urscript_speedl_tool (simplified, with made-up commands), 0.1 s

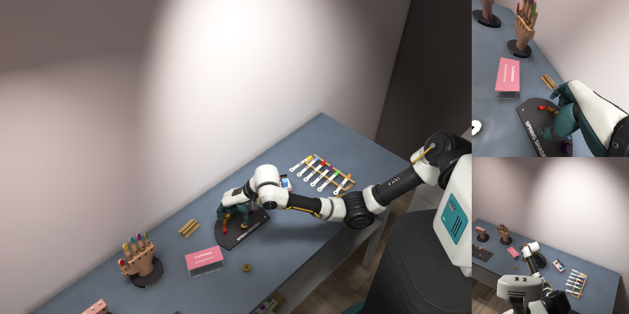R -52 1169 872, -4 99 -11, -97 -1 25, 47, tips 15 4 125, 15 89 126, 6 44 74, -10 40 66, -21 39 60. Base. Camera 1262, -2 71 71, 100 4 0

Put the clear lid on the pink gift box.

speedl(in_tool([0.083, 0.020, 0.021, -0.08, 0.25, 0.66]), a=5)
rq_move(129)
set_thumb([0.000, 0.000, 0.000])
set_index([0.000, 0.000, 0.000])
set_middle([0.000, 0.000, 0.000])
set_ring([0.000, 0.000, 0.000])
set_little([0.000, 0.000, 0.000])
set_base([0.000, 0.000, 0.00])
